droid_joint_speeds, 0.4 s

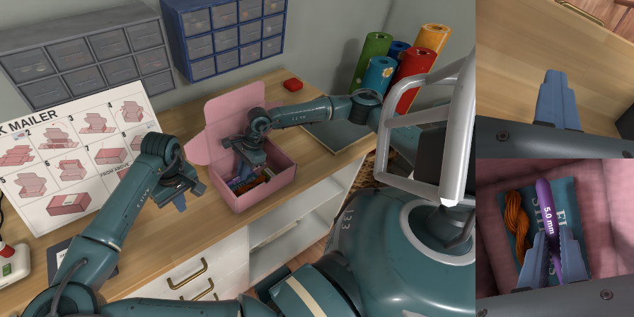R joints 89 15 -93 81 -81 70 -27, 490 45 43, -2 32 -95, 100 3 -1, 12. L joints 112 59 -101 109 -77 95 -119, 422 273 141, -1 1 -100, -20 98 1, 0. Torso joints 426. Base. Camera 29 325 706, 59 -34 -73, -54 -84 -4

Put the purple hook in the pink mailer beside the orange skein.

[-0.05, 0.00, -0.03, -0.02, -0.03, -0.04, -0.02, 0.92, 0.00, 0.00, 0.00, 0.00, 0.00, 0.00, 0.00, 1.00, 0.000, 0.000, 0.000, 0.000]
